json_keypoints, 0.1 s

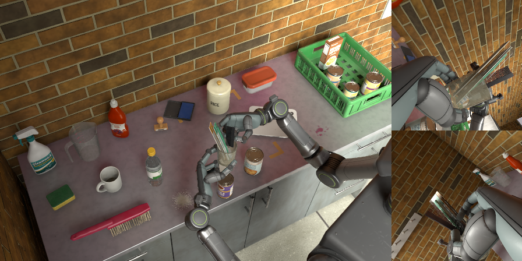R 596 -15 333, -42 90 4, 91 42 0, 13, tips 20 35 128, 21 76 130, 7 54 74, -12 51 66, -26 50 60. L 588 3 260, -17 -95 26, -98 18 0, 59, tips 18 -21 148, 28 -103 151, 8 -92 149, -12 -51 67, -26 -50 60. Camera 52 666 1492, 45 -43 -79, -70 -72 -1
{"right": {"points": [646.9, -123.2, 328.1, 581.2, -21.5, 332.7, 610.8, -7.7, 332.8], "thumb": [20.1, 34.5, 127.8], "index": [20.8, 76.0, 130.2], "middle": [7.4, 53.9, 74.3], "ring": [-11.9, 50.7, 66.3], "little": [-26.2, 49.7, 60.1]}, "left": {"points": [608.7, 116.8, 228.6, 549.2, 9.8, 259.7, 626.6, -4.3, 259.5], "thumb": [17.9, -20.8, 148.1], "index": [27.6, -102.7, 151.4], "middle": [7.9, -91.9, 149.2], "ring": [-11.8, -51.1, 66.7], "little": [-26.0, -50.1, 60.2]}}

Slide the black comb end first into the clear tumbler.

{"right": {"points": [646.7, -123.3, 328.2, 586.8, -18.9, 332.7, 604.9, -10.4, 332.8], "thumb": [20.6, 36.0, 127.3], "index": [21.3, 73.5, 129.7], "middle": [7.4, 53.9, 74.2], "ring": [-12.2, 50.2, 66.5], "little": [-25.7, 49.7, 60.0]}, "left": {"points": [608.6, 116.6, 228.8, 556.5, 8.3, 259.9, 619.3, -3.1, 259.8], "thumb": [18.4, -44.8, 143.8], "index": [27.7, -102.5, 151.5], "middle": [7.4, -70.8, 142.7], "ring": [-12.0, -51.4, 66.5], "little": [-25.5, -50.2, 60.2]}}
